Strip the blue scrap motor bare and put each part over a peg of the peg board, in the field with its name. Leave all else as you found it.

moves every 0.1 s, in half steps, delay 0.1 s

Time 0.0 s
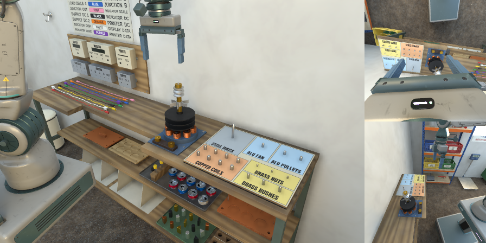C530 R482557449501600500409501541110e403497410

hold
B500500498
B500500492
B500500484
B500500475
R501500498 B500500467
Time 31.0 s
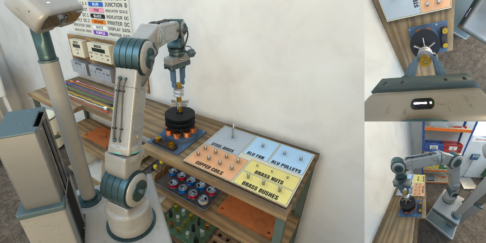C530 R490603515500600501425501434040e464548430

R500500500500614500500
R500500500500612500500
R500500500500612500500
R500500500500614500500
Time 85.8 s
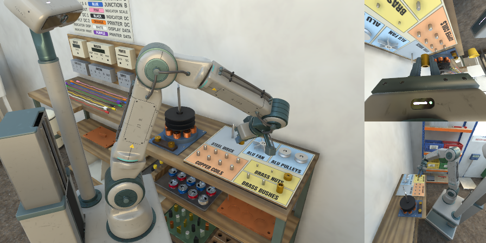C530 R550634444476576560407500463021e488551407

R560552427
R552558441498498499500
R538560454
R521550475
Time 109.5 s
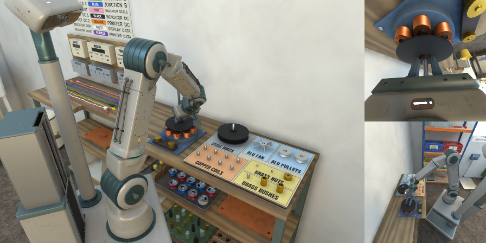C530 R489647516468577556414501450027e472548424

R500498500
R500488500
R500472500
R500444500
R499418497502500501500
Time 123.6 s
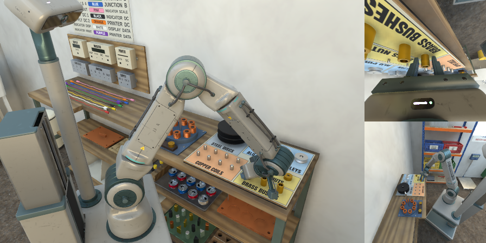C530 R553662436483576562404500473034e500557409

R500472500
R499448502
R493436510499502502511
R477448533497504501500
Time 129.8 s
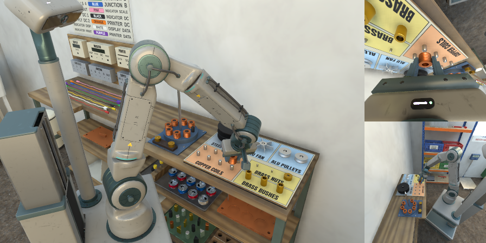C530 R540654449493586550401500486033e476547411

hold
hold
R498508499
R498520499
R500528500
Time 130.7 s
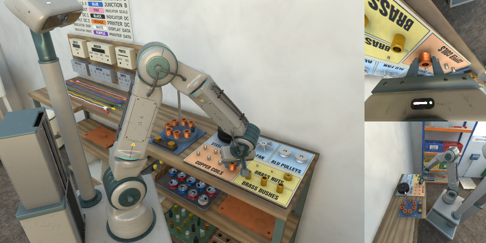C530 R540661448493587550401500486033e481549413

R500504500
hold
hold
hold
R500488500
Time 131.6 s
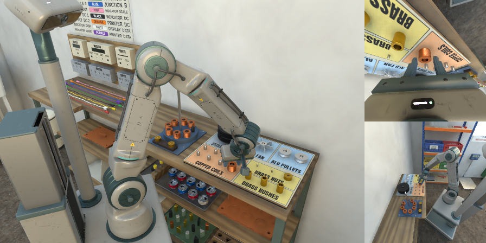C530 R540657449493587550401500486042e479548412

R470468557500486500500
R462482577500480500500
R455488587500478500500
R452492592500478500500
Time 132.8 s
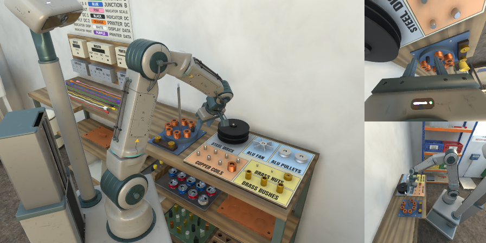C530 R513645502472587541417500444045e474550427

R456494590502478501500
R461506579500480500500
R466518564500484500500
R479524539502490501500
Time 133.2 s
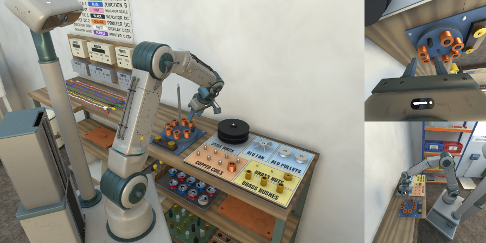C530 R505644518466587536426500432045e477553435

R492522516
R499514502
hold
hold
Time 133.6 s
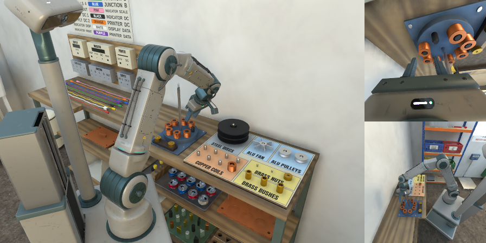C530 R502649523464587535429500429045e479556439

hold
R500508500
R500516500
R501528498
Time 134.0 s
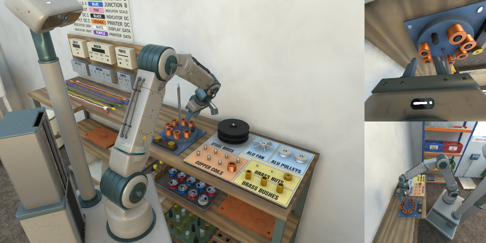C530 R502650523464586536429500429045e479556440

R501534498
R500532500
R500524500
hold
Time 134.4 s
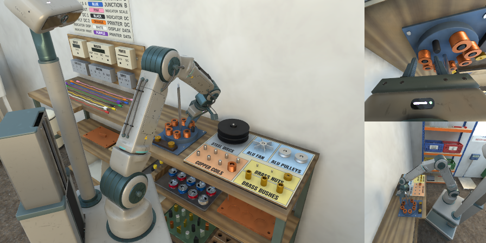C530 R502656523464586535429500429045e481558442

hold
hold
R500500500501500498475
hold
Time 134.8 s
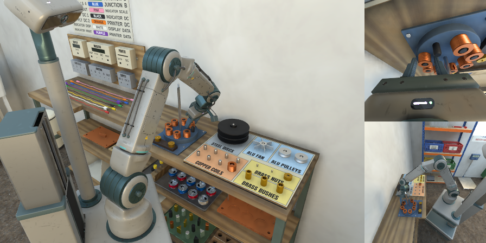C530 R502657523464586536429500429045e481558442

R500500500
hold
R500494500
R500482500
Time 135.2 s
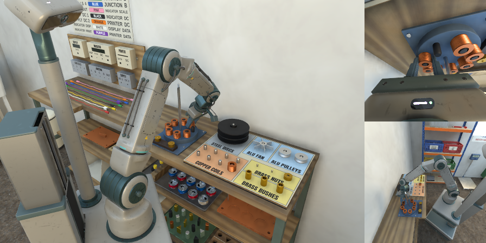C530 R502657523465587536429501429033e481558442

R501460498e484490492
R502438496
R505434485
R517450461
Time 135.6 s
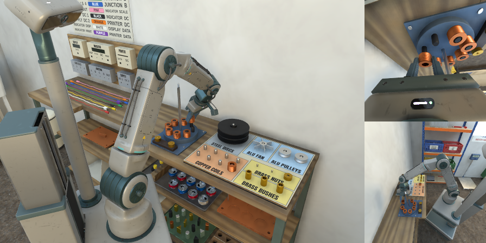C530 R502648523465587536429501429033e478556440

R527474435
R534492414
R539500403499500502500
R541504400
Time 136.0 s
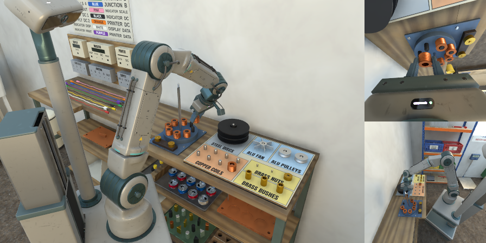C530 R509643505465586536429501429033e476551428

R541504400
R540504401
R540504401
R541504400
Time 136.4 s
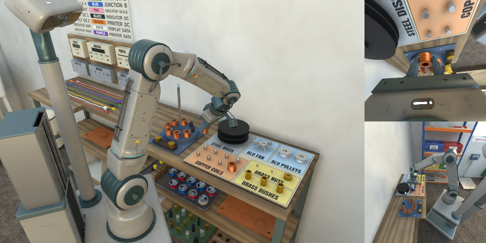C530 R518644484465587536429500429033e476548420

R541504400
R540506401
R535516410e512502490
R530530426
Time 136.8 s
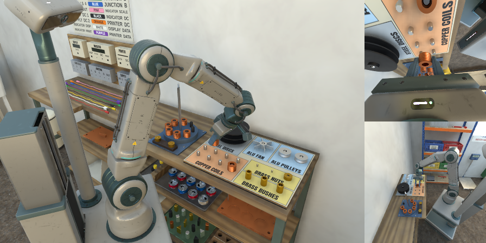C530 R526646463465587536429500429033e478548415

R519538452
R510536476
R504524493
R500510500
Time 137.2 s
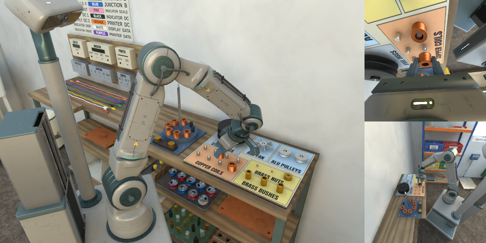C530 R529653456465587535429500429033e482549416

hold
hold
hold
R500508500
R500518500
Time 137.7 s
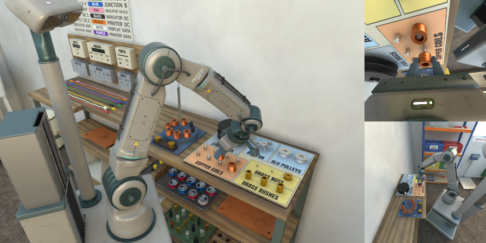C530 R529654456465587535429500429033e482550416

R500528500
R501532498
R503528499
R500524500500500500510
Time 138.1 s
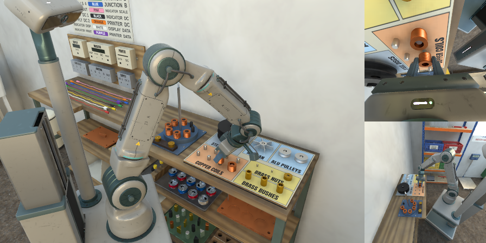C530 R529659456465587535429500429033e485551418

R500512500500500500509
R500504500
hold
hold
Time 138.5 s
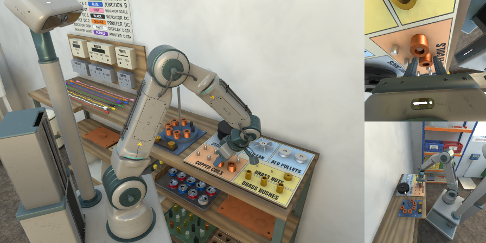C530 R529662456465587535429500429042e487552418

hold
R500488500
R500474500
R498454504
R496440512500498500503
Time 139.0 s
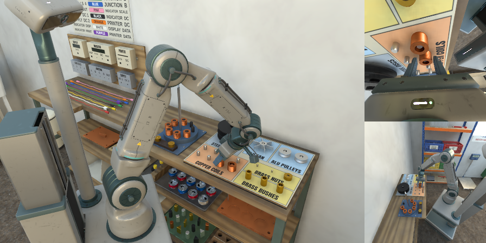C530 R529660456465587535429500429042e486551418

R489450532502492501500
R481470557503486504500
R474484581503480504500
R467488593503478504500
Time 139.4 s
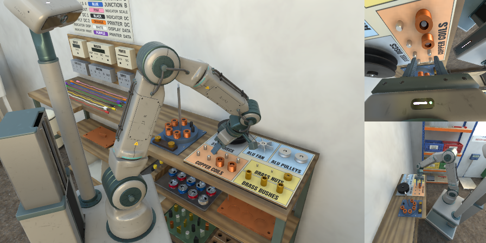C530 R527650463462586534433500425045e482549417

R466490597503476504500
R467492598503476504500e512518548
R466492597503476504500
R464490596503478504500
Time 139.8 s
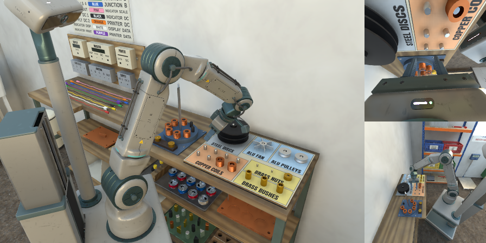C530 R520648483454585528448500415045e484552426

R461490592503478504500
R458490593503478504500
R451490590502476505500
R447492585502476505500
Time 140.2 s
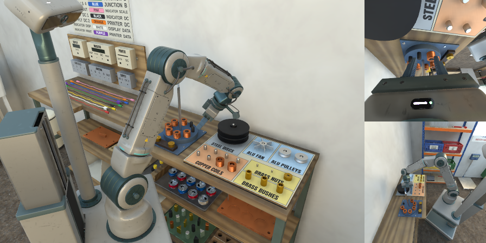C530 R511645504448583521463500407045e486557436

R440492582503478504500
R437494578503478504500e492528552
R442504567503480504500e492530552
R453518555500484504500
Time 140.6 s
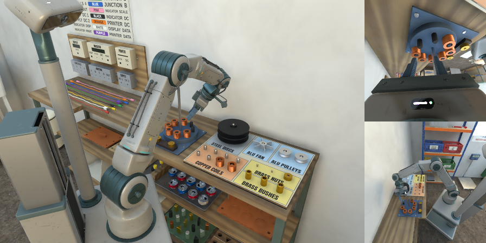C530 R499644521443581512480500402045e487564447

R472524531501492503500
R488524512
R497514501
R500506500500500500500
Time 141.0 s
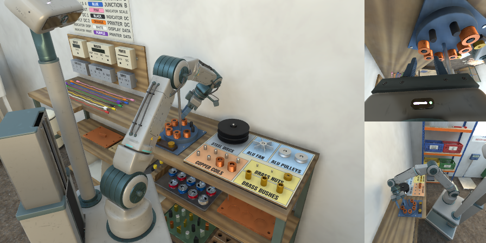C530 R492648529440580508487500401045e487569454

R500500500
hold
R500500500
R500508500
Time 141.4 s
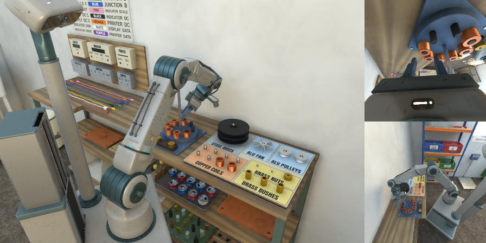C530 R492649529440580508487500401045e487569454

R502516501
R503528499
R501534498
R500530500
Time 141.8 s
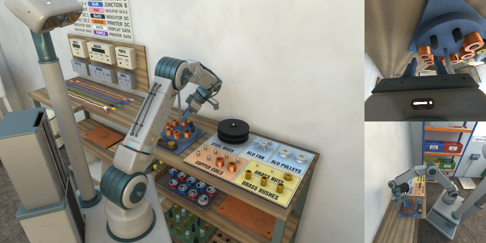C530 R492653529440580508487500401045e488570455

R500522500
hold
hold
R500500500
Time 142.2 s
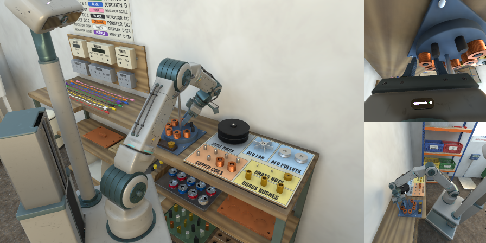C530 R492657529440580508487500401045e489571456

R500500500500500500475
hold
hold
hold
R500492500
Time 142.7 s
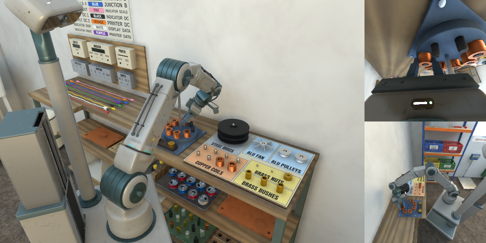C530 R492657529440580508487500401032e489571456

R500480500
R501460498
R504436497
R513432487502502501500
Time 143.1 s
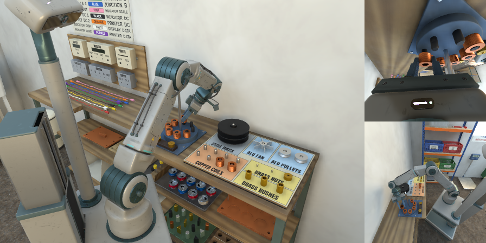C530 R492651529440580508487500401032e488570455

R531452469500506500500
R545478444500512500500e499472462
R546494420500518500500e494464448
R536500404500520500500e491458437
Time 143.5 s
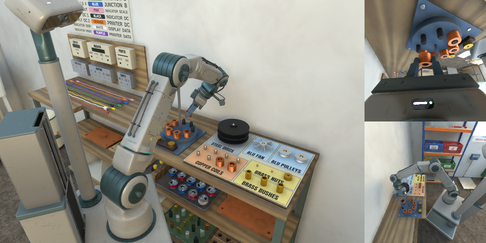C530 R499643521441580512481500402032e487565448

R529504396500520500500e485458435
R519504393499518502500
R513504393499518502500
R513504393498520499500
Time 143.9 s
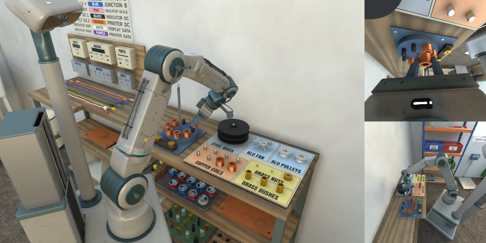C530 R505644499443580521466500406032e484556434

R513506393498520499500
R512514403500518500500
R509530419500514500500
R506538447500510500500
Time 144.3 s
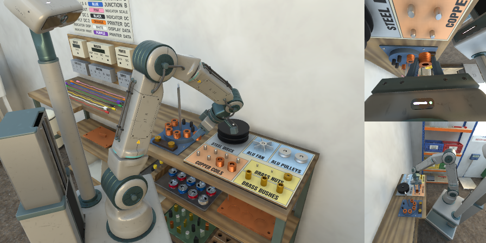C530 R507647477447580529453501412031e479549421

R504536473
R502524492
R500512500
hold
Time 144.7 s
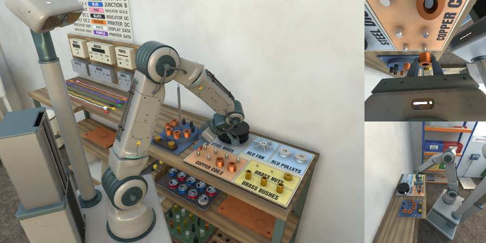C530 R508653472448580530450500413031e481550420

hold
hold
R500508500
R500518500
R500528500
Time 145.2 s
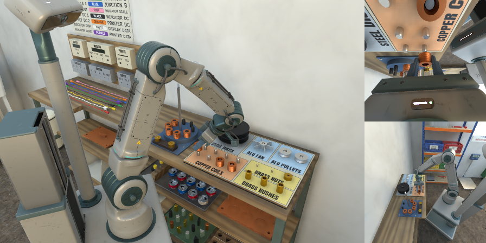C530 R508655472448580530451501413031e481550420

R500532500
R501530498
R501524498498500499511
R500514500
